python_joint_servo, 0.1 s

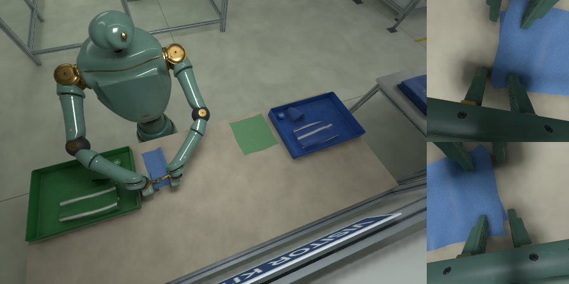R joints 73 15 -88 61 106 -78 -24, 542 -51 15, -3 26 -96, 100 1 -3, 31. L joints 71 13 -84 60 103 -80 -22, 540 35 15, -3 -26 -96, -100 0 3, 31. Torso joints 342. Base. Camera 887 121 1094, -42 19 -89, 33 94 4
right.servo_j([1.266, 0.256, -1.528, 1.062, 1.847, -1.362, -0.424])
right.gripper.move(0.031)
left.servo_j([1.233, 0.218, -1.466, 1.045, 1.797, -1.398, -0.388])
left.gripper.move(0.031)
torso.move(0.342)
base.move(0.000, 0.000, 0.000)

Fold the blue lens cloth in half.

right.servo_j([1.260, 0.255, -1.530, 1.059, 1.841, -1.354, -0.428])
right.gripper.move(0.026)
left.servo_j([1.229, 0.222, -1.471, 1.057, 1.780, -1.386, -0.382])
left.gripper.move(0.026)
